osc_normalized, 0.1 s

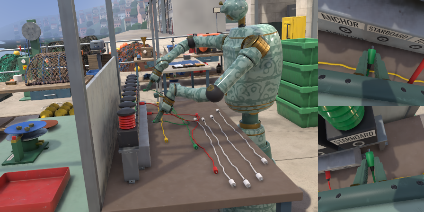R 617 -341 167, 57 1 -82, 1 -100 -1, 16. L 578 68 59, 57 -1 -82, 0 -100 2, 16. Base. Camera 618 1791 593, -3 -97 -25, -100 5 -7

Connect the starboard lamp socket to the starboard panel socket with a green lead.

[0.026, 0.040, -0.008, 0.000, 0.000, 0.000, 0.99, 0.029, -0.041, -0.009, 0.000, 0.000, 0.000, 1.00, 0.000, 0.000, 0.000]
